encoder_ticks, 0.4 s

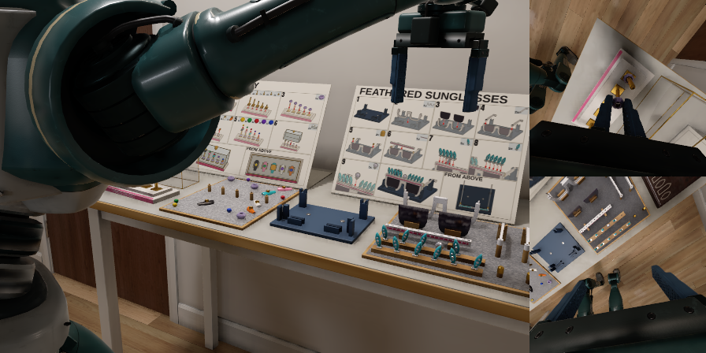R joints 125 44 -109 86 -66 98 -141, 489 -257 297, 0 0 -100, 0 -100 0, 110. L joints 91 103 -98 117 -93 83 -35, 292 482 80, 0 0 -100, 75 66 0, 19. Torso joints 332. Base. Camera -120 -647 376, 58 76 -28, 79 -61 1
3466,2548,809,3022,1295,3161,446,110,3081,3223,931,3380,985,2998,1651,19,332,0,0,2048

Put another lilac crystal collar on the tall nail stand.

3466,2548,809,3022,1295,3161,446,110,3036,3205,882,3363,953,2907,1658,11,332,0,0,2048
